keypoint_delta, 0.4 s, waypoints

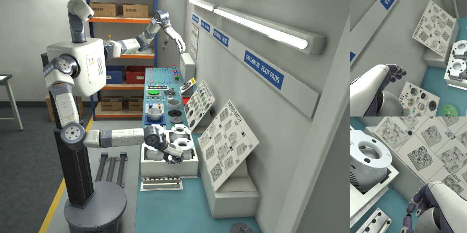R 27 774 964, 7 100 1, 96 -7 26, 0, tips 18 34 106, 19 56 108, 6 43 71, -10 41 63, -21 40 57. L -5 357 1564, 0 100 0, -81 0 59, 96, tips 15 21 118, 21 -114 119, 4 -115 121, -13 -115 117, -28 -113 96. Base. Camera 929, 2 47 88, 100 -4 0

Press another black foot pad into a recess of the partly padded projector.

R507463579492500499501500502t500500499i500498499m500500501r500500500l500500500 L500500500t500500500i500499499m500499499r500501500l500500500 B500500500
